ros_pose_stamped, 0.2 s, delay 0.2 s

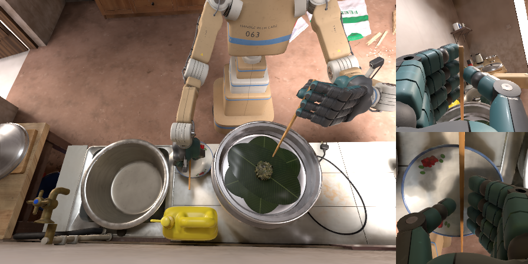R 729 -376 187, 1 0 -100, -1 -100 0, 19, tips 0 -24 180, 43 21 183, 14 21 183, -14 21 183, -43 21 183. L 713 -2 642, 13 -96 24, -92 -21 -34, 2, tips 0 14 179, 43 -13 183, 14 -13 183, -14 -13 183, -43 -13 183. Camera 1050 -267 1137, -43 -7 -90, -1 100 -7
right_pose: {position: {x: 0.7288, y: -0.3763, z: 0.1866}, orientation: {x: -1.000, y: 0.004, z: -0.005, w: 0.002}}
right_gripper: {position: 0.0193}
right_thumb: {thumb_x: 0.0000, thumb_y: -0.0243, thumb_z: 0.1804}
right_index: {index_x: 0.0427, index_y: 0.0208, index_z: 0.1835}
right_middle: {middle_x: 0.0142, middle_y: 0.0208, middle_z: 0.1835}
right_ring: {ring_x: -0.0142, ring_y: 0.0208, ring_z: 0.1835}
right_little: {little_x: -0.0427, little_y: 0.0208, little_z: 0.1835}
left_pose: {position: {x: 0.7135, y: -0.0022, z: 0.6416}, orientation: {x: 0.387, y: -0.481, z: 0.675, w: 0.405}}
left_gripper: {position: 0.0019}
left_thumb: {thumb_x: 0.0000, thumb_y: 0.0144, thumb_z: 0.1793}
left_index: {index_x: 0.0427, index_y: -0.0133, index_z: 0.1831}
left_middle: {middle_x: 0.0142, middle_y: -0.0133, middle_z: 0.1831}
left_ring: {ring_x: -0.0142, ring_y: -0.0133, ring_z: 0.1831}
left_little: {little_x: -0.0427, little_y: -0.0133, little_z: 0.1831}

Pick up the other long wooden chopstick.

right_pose: {position: {x: 0.7289, y: -0.3764, z: 0.1814}, orientation: {x: -1.000, y: 0.004, z: -0.006, w: 0.002}}
right_gripper: {position: 0.0194}
right_thumb: {thumb_x: 0.0000, thumb_y: -0.0241, thumb_z: 0.1805}
right_index: {index_x: 0.0427, index_y: 0.0210, index_z: 0.1834}
right_middle: {middle_x: 0.0142, middle_y: 0.0210, middle_z: 0.1834}
right_ring: {ring_x: -0.0142, ring_y: 0.0210, ring_z: 0.1834}
right_little: {little_x: -0.0427, little_y: 0.0210, little_z: 0.1834}
left_pose: {position: {x: 0.7134, y: -0.0021, z: 0.6418}, orientation: {x: 0.387, y: -0.481, z: 0.675, w: 0.405}}
left_gripper: {position: 0.0000}
left_thumb: {thumb_x: 0.0000, thumb_y: 0.0000, thumb_z: 0.1739}
left_index: {index_x: 0.0427, index_y: -0.0047, index_z: 0.1793}
left_middle: {middle_x: 0.0142, middle_y: -0.0035, middle_z: 0.1791}
left_ring: {ring_x: -0.0142, ring_y: -0.0035, ring_z: 0.1791}
left_little: {little_x: -0.0427, little_y: -0.0035, little_z: 0.1791}
